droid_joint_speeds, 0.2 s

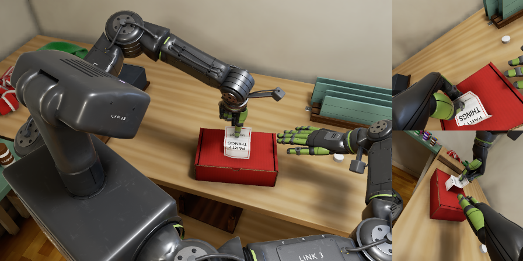R joints 85 42 -85 63 132 -78 -79, 545 -196 899, -1 18 -98, -9 98 18, 30, tips 55 104 74, 26 144 96, 4 154 102, -17 144 99, -40 123 85. L joints 116 9 -111 93 93 -84 117, 479 8 936, -17 -13 -98, -78 -59 21, 0, tips 16 -40 124, 25 -50 126, 6 -51 125, -10 -43 56, -22 -42 51. Torso joints 335. Base. Camera -91 -365 1618, 51 48 -71, 67 -74 -2

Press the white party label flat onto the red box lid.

[0.00, 0.01, 0.00, 0.01, 0.00, 0.01, 0.00, 0.69, 0.000, 0.000, 0.000, 0.000, 0.000, 0.000, 0.000, 0.000, 0.000, 0.000, 0.000, 0.000, 0.000, 0.000, 0.000, -0.09, 0.02, -0.13, -0.03, -0.09, 0.14, -0.01, 1.00, 0.000, 0.000, 0.000, 0.000, 0.000, 0.000, 0.000, 0.000, 0.000, 0.000, 0.000, 0.000, 0.000, 0.000, 0.000, 0.001, 0.000, 0.000, 0.00]
